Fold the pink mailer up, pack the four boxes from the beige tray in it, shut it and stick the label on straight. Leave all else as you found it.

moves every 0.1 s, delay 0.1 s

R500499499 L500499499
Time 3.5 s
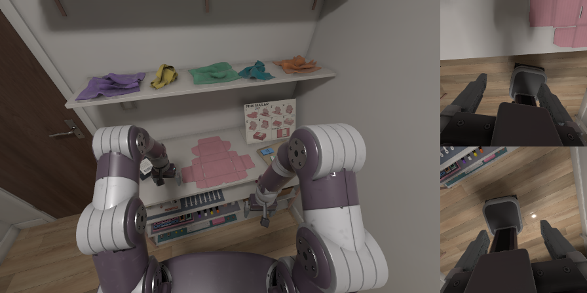C544 R541671322500600501600500501094e544549296 L437674360500600499600500502094e445564315

B503498502
B512492508
B523485517
B533478524
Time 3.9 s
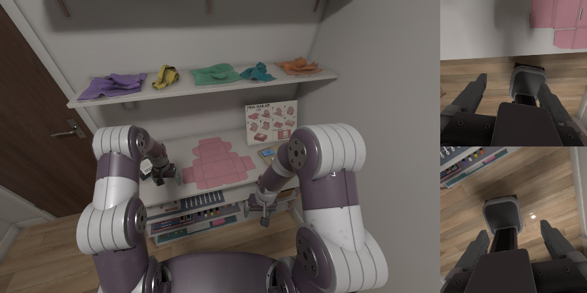C544 R542670323500600501600500501094e546549298 L438674361501600500600499502094e446564318

B542472530
B548469534
B551468536
B551468536
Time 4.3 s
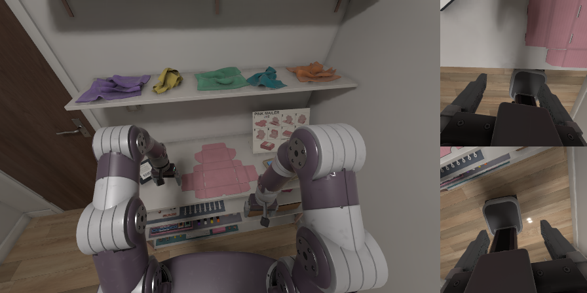C544 R541671322500600500600500501094e544549296 L437674360500600499600500502094e444564316

B548469535
B542472531
B534477525
B524484517
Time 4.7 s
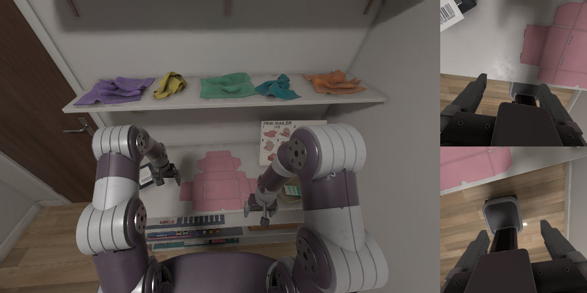C544 R541671321500600500600500501094e543548292 L437674360500600499600500502094e443564313

B513491509
hold
hold
hold
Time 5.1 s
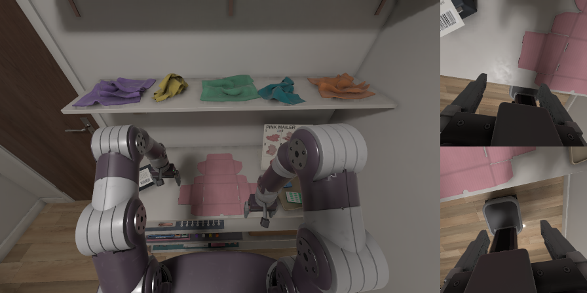C544 R541670321500600501600500501094e544548295 L437674360500600499600500502094e445564315

hold
hold
hold
hold
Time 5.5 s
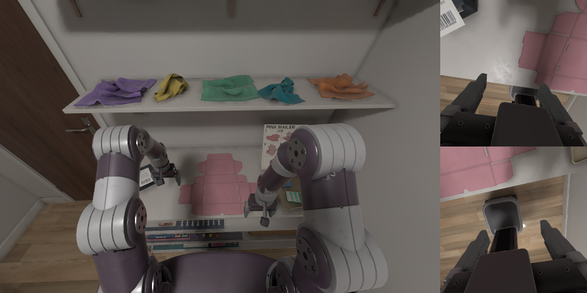C544 R541671322500600500600500501094e544549296 L437674360500600499600500502094e445564315

R500499498
hold
hold
R502505505500500500460 L505504497500500500460
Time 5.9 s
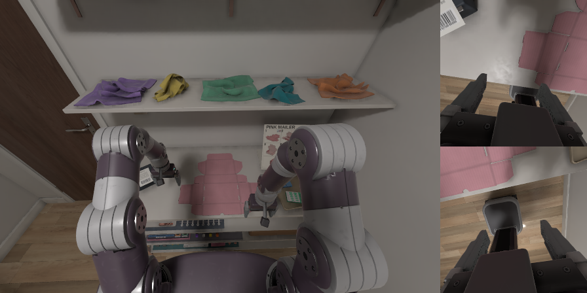C544 R541671322500600501600500501094e544549296 L437674360500600499600500502094e445564316

R504512511500500500460 L509510493500500500460
R506518516500500500460 L513516491500500500460
R508522520500500500460 L517520489500500500460
R510528526500499500463 L522525485501500500461
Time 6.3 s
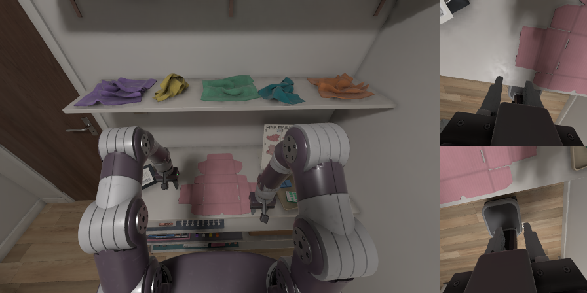C544 R543677328500600500600500501021e545553303 L442680358500600499600500502025e446566317

R511533531 L526529482
R511533531 L525529483
R510530529 L522525485
R508524523 L517519487
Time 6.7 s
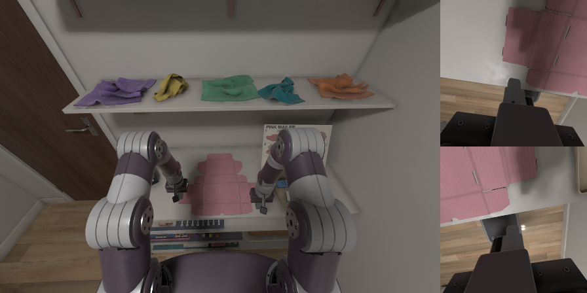C544 R548693342500600499600500502000e548570319 L453694350500600500600500502000e454573320

R506518517 L513515489
R504512512501499500500 L510511492
R503509508501499500500 L507508494
R502505504 L504504497
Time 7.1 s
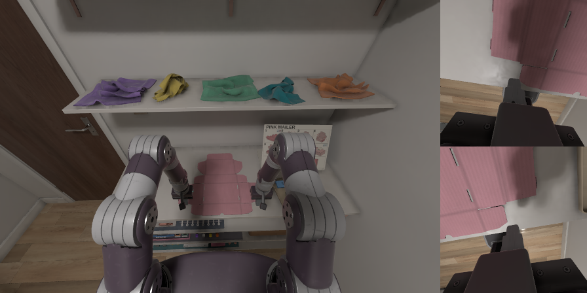C544 R550700349500600499600500503000e550577324 L458699347500600500600500502000e457576322

hold
hold
hold
hold
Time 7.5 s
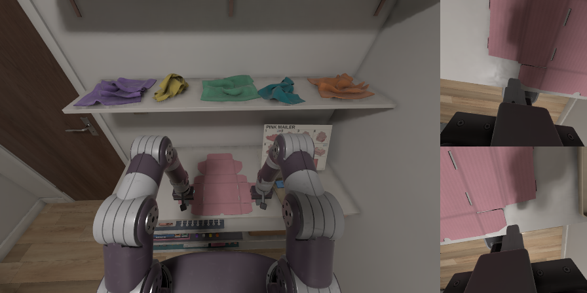C544 R550700349500600500600500503000e550577325 L458700347500600500600500502000e457577322

L500499499500499500500
R500498499 L500498499
hold
hold
hold
